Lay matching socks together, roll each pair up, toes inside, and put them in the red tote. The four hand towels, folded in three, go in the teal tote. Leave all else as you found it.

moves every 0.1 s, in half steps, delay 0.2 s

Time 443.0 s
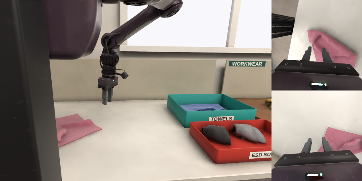C515 R467571454492600503462500408036e532460431 L403561412521593469457537582037e330469395

R493504486500506498500 L500494548511532509500e548470547
R493506486498506498500 L499498546511532507500e543478539
R495506486498506498500 L502500548510532503500e540484531
R495506486500508498500 L506502548510534501500e534494528
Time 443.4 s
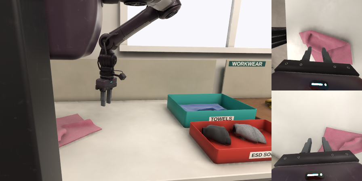C515 R466572452493600503458500409036e530461431 L403560424508596473476528593037e340463406

R493506484500508498500 L510504549510534499500e536496525
R491504487500508498500 L512506551510534497500
R493506486500508498500 L512510553510534497500
R493506484498508498500 L514514553510534497500
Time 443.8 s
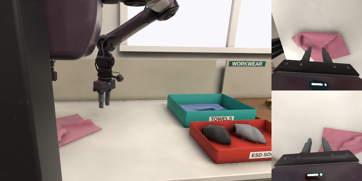C515 R465574449495600503452500412036e529463432 L404561435501598479501521598037e348460412

R493508484498506498500 L516516553510532497500
R493508484500506498500 L518516555510532497500
R491508485500508498500 L518518555510534499500
R491508485500508500500 L520520555510534499500
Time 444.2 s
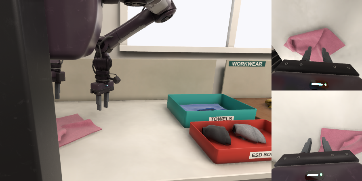C515 R463576447497600502448500415036e526464433 L407565448499599486527514595037e356460417

R491512485498508500500 L520524555510534497500
R491514485498508498500e482510505 L522526555510534497500
R491516485500508498500e480510505 L522528553510532497500
R491518483500508498500e478512506 L524534550508532497500
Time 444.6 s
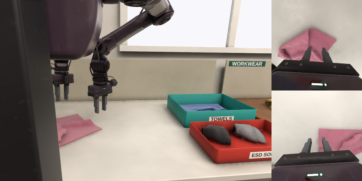C515 R461578443497600501442499418036e524467433 L412570460497600493551507586037e365462421

R491528481498508498500 L526550550506532498500
R489534483498508498500 L528560550506530496500
R493532486500508498500 L523558538504524496500
R493524488 L516544525504518498500e548552496
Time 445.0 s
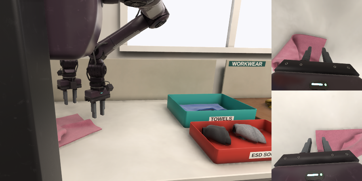C515 R459584440499600500437500422036e520470434 L417580472498600498571502571037e378467424

R495512492500502500500 L509522511504510500500e526538494
hold
hold
hold
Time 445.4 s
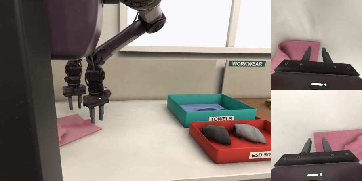C515 R458588439500600500435500424036e518474435 L420588478499600500578500562037e387477423

hold
hold
L498498496
L496498496
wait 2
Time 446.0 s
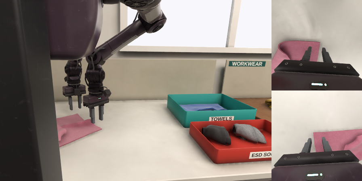C515 R458588439500600500435500424036e518474435 L420588478499600501578500562037e387477423

R500500500
hold
R498504498 L500504496
R498514496 L500514494
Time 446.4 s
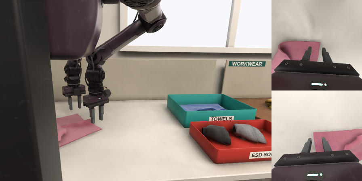C515 R458588439500600500435500424036e518474435 L420588478499600501578500562037e386477423

R500524496 L501524492
R500530498 L502532494498500498500e525540490
R500530500 L502530494e525540490
R500524498 L500524494
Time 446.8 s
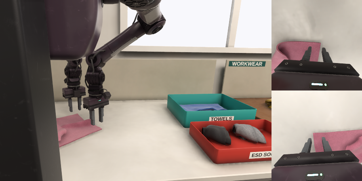C515 R458591439500600500435500424036e517476434 L420591477499600500578500562037e388479423

R500514498 L500514496
R500508496 L500508496
hold
R500500498 L498498496
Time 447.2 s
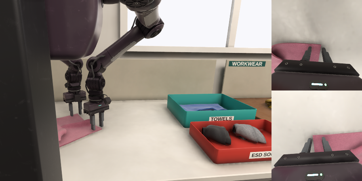C515 R458597439500600500435500424036e515480434 L420597477500600499578500562037e391485421

hold
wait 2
R500502498 L498500496
hold
R500502498500500498500 L500500496
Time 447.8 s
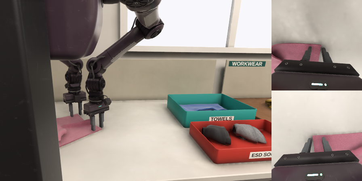C515 R458597439500600500435500424036e515480434 L420597477500600499578500562037e392486421

L500502496
R500502498
R500504498
hold
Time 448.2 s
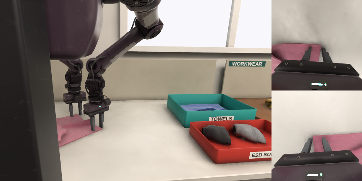C515 R458598439500600500435500424036e515480434 L420598477500600500578500562037e392486421

hold
hold
R500504498500500500497 L500500496500500500497
L500500496500500500496
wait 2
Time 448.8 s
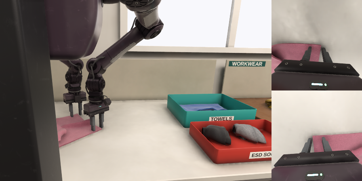C515 R458598439500600499435499424036e515480434 L420598477500600499578501562037e393486421

R500502500502500498497 L500502496500502498497
hold
R500504500502502500497 L500500496502500500497
hold
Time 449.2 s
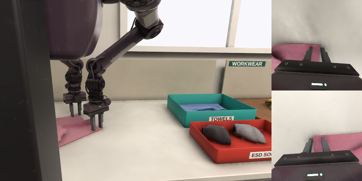C515 R458598439500600499435500424030e515480434 L420598477500600499579501562030e393486421

R502502500502500498497 L500502496500500498497
hold
R502504500500500500497 L500502496500500500497
R502504498500500500500
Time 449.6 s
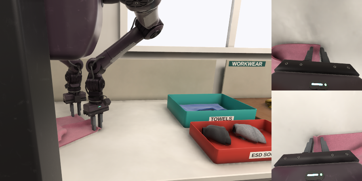C515 R458598439500600500435500424025e515480434 L420598477500600499579500562025e392486421

R502504500502500498497 L500502496500500500497
hold
R502502500500500500497 L500502496500500498497
hold
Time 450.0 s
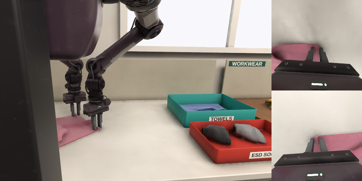C515 R458598439500600500435500424019e515481434 L420598477500600499578501562019e393486421

R502504500502500498497 L502502498502500500497
R500504498502500498500
R500502498500500500497 L500502496500500498497
R502502498500500500500
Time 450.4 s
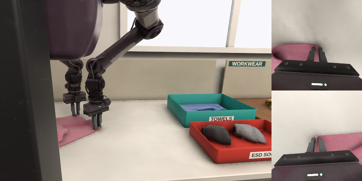C515 R458598439500600500435500424014e515481434 L420598477500600500578500562014e392486421

R502504500502500500497 L500502496500500500497
hold
R502502500500500498497 L502502496500500500497
hold
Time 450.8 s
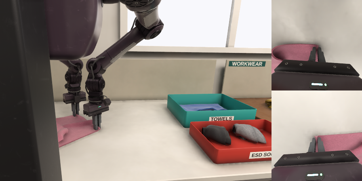C515 R458598439499600500435500424007e515481434 L420598477500600499578500562007e392486421

hold
R500504498
hold
R500504498500500500508 L500502496500500498508
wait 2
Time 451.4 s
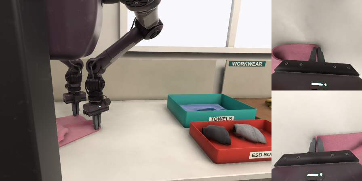C515 R458598439500600500435500424005e515481434 L420598477500600499578501562005e393486421

hold
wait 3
R500504498502500500490 L500502496500500500490
hold
hold
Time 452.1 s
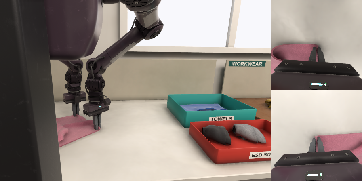C515 R458598439500600500435500424005e515481434 L420598477500600499578500562006e392486421

hold
hold
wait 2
R502494498500504500500 L500494494502498500500
R502484498500506500500 L500484494502494500500
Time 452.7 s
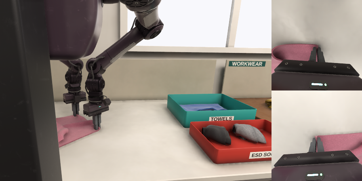C515 R458598439500600500435500424004e515481434 L420598477500600499578500562005e393486421

R500468498500510500500 L498468496500488500500
R500452498500510498500 L496452496502486500500
R500442498502502496500 L493442492504484498500
R500434502506494494500e499456508 L491434491506482494500
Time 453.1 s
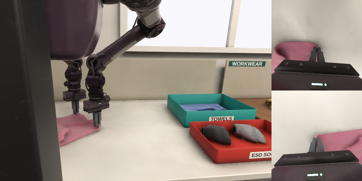C515 R458591439500600500430500428004e518478434 L420592477500600501574500568005e386481422

R502426506509488491500 L485426487509482491500
R505420512511484491500 L479418486511482491500
R505418514511482489500 L477416486511482489500
R507416516513482489500 L479416486511482489500e428458479
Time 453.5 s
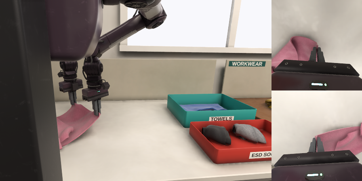C515 R459575441505600507436508423004e518467435 L417575475505600508564491577004e368472421

R506416522515478489500 L481416487513478489500e434458475
R508418527517476491500 L483418491517476491500
R509420533519476491500e489432493 L483420493519476491500
R507418538519476491500e485418487 L483418493517476491500
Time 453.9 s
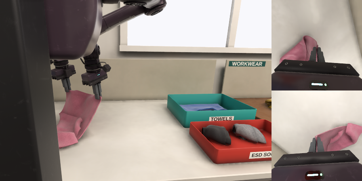C515 R460559445510598517449520416004e517458435 L413559473510598518551479583004e356464417

R507418542519474489500e495430484 L484418495517476491500
R507420542519474489500e507456485 L486420497519476491500
R507422546521476490500e515468485 L492424501521476490500
R506426548522478494500e517466483 L494424504521478492500
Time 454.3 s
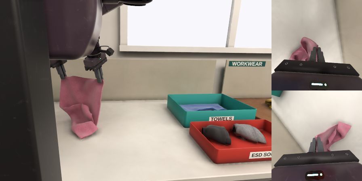C515 R461542454512594533467535412004e517442432 L410541472512593534534464587004e344458409

R504428552524480496500 L497426510522478494500
R504426554526480496500 L497428514524480496500
R502428556526480496500 L495430518526480498500
R500432558526480496500 L494430523526480496500
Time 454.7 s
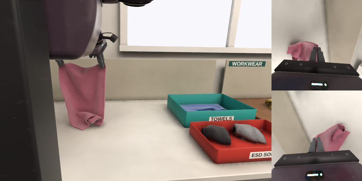C515 R462525465509586550483551416004e521434428 L408525474509586551517448584004e338453403

R500436560526482496500 L496432524526480496500e506478500
R502438558526482496500 L496438524524482496500e510476503
R502442556524484498500 L498444524522484498500
R502448554522486500500e525494484 L498448524522486500500
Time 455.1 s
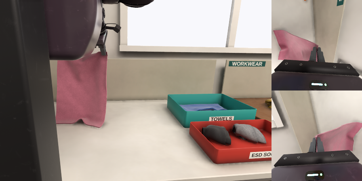C515 R462510479502575566496566425004e526430424 L407510479503574567504433574004e338449402

R502454552520486501500 L500454526522486500500
R502456550520488501500 L502456528520488501500
R503466540516490501500 L504464524516490501500
R500478528512492501500 L501476518512494501500
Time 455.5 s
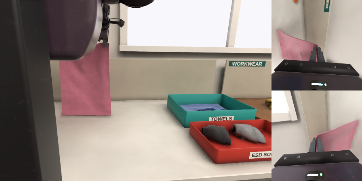C515 R462498493494562578505578438004e533428420 L406498486494562579496421561004e342444404

R499486512 L501488508
R498494500504500500500 L498496500504498500500
L498498496
hold
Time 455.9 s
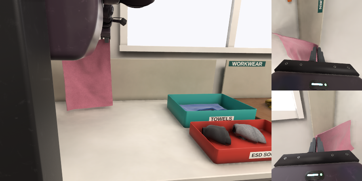C515 R462496497491558581506581442004e536429419 L406495490492557582494418557004e344444406

hold
hold
L502498498
R500500494 L502498498
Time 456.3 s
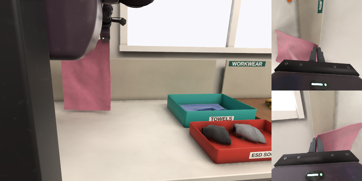C515 R462495497492558581506582443004e535429419 L406495489491557582494418557004e344444406

hold
R500498496
hold
hold
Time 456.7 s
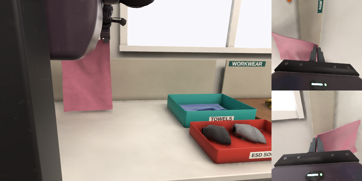C515 R462496496492558581506582443004e535429419 L406495489491557582494418557004e344444406

hold
hold
hold
hold
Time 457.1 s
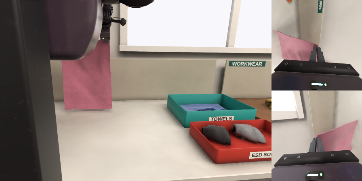C515 R462496496492558581506582443004e535429419 L406495489491557582494418557004e344444406

hold
hold
hold
hold
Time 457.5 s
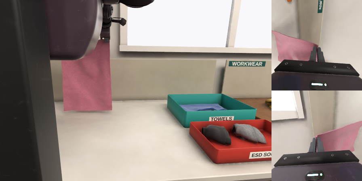C515 R462496496492558581506582443004e535429419 L406495489491557582494418557004e344444406

hold
hold
hold
hold
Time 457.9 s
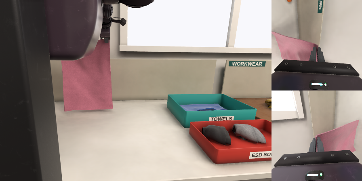C515 R462496496492558581506582443004e535429419 L406495489491557582494418557004e344444406

hold
hold
hold
hold
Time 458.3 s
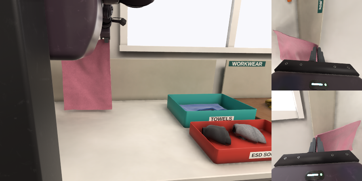C515 R462496496492558581506582443004e535429419 L406495489491557582494418557004e344444406

hold
hold
hold
hold
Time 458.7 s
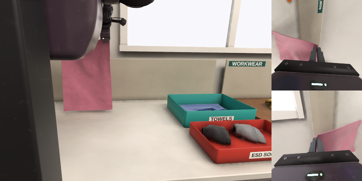C515 R462496496492558581506582443004e535429419 L406495489491557582494418557004e344444406

hold
hold
hold
hold
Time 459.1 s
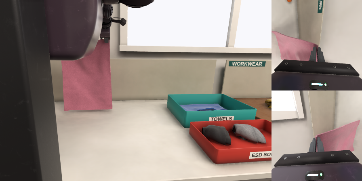C515 R462496496492558581506582443004e535429419 L406495489491557582494418557004e344444406

hold
hold
hold
hold
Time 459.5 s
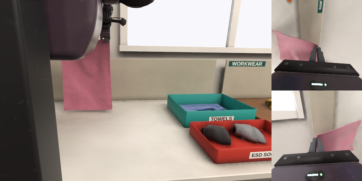C515 R462496496492558581506582443004e535429419 L406495489491557582494418557004e344444406

hold
hold
hold
hold
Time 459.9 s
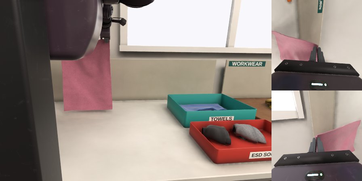C515 R462496496492558581506582443004e535429419 L406495489491557582494418557004e344444406

hold
hold
hold
hold
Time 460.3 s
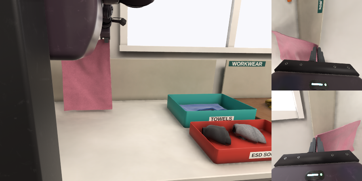C515 R462496496492558581506582443004e535429419 L406495489491557582494418557004e344444406

hold
hold
hold
hold
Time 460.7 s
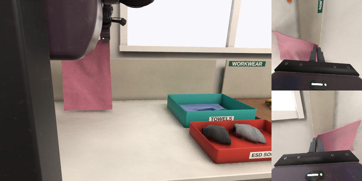C515 R462496496492558581506582443004e535429419 L406495489491557582494418557004e344444406

hold
hold
R502498506 L498500506
R505500514502498500500 L495502514
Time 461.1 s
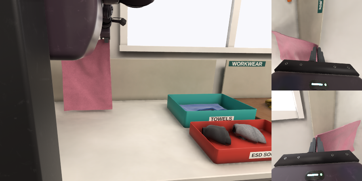C515 R462496496492558581506582443004e535429419 L406495489491557582494418557004e344444406

R507506518 L491508519
R507512514 L493514517500500498500
R506524502e500508506 L496524502
R503534486e500510506 L499534484
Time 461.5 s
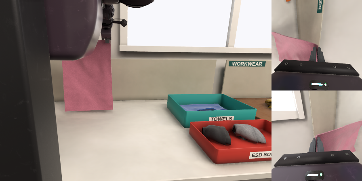C515 R463497500491557581507582443004e536431420 L405497494491557581494418557004e343445406

R502538468500500502500e502514506 L502542468500500500500
R503542456498500500500e504514506 L505542456498500500500
R506542441496500498500e504512504 L506542441494500500500
R507542431494500498500e504510502 L507542431494500498500e500508502
